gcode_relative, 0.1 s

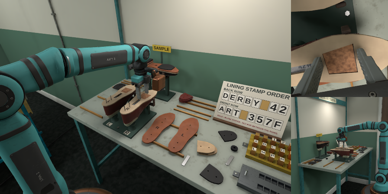R 586 -175 155, 1 0 -100, 97 -25 1, 58. Camera -123 -499 611, 78 34 -52, 36 -93 -7

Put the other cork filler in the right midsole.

G91 G1 X-1.8 Y-2.1 Z10.0 A0.0 B0.1 C1.0 S63.7
